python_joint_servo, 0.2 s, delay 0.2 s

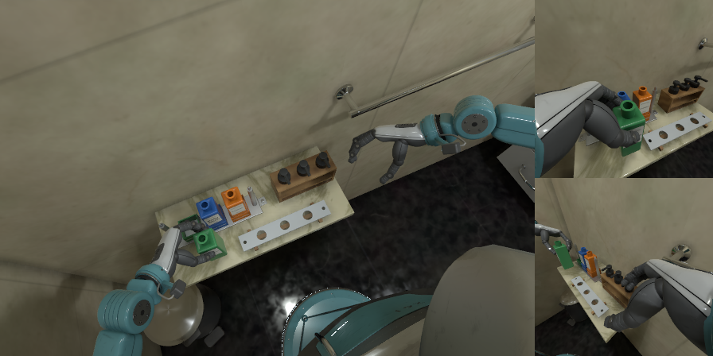R joints 32 70 -48 117 96 -36 16, 391 -189 186, -25 59 -76, 92 38 0, 67, tips 15 6 124, 21 88 125, 4 88 125. L joints 3 55 -15 117 69 -43 31, 415 216 150, -6 -64 -77, -100 9 0, 40, tips 15 -17 124, 21 -73 125, 4 -73 125. Torso joints 375. Base. Camera 192 111 859, 39 -11 -92, -44 -90 -7
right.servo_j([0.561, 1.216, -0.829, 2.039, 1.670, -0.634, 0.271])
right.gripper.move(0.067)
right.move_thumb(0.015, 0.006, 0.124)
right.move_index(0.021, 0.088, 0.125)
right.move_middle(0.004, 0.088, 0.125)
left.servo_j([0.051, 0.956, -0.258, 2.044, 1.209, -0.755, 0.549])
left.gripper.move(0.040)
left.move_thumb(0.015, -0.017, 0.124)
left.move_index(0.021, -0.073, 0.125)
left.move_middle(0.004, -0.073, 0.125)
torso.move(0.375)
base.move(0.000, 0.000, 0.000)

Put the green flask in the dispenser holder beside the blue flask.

left.servo_j([0.254, 0.929, -0.295, 1.788, 1.392, -0.823, 0.361])
left.gripper.move(0.026)
left.move_thumb(0.017, -0.041, 0.119)
left.move_index(0.020, -0.058, 0.122)
left.move_middle(0.004, -0.065, 0.123)
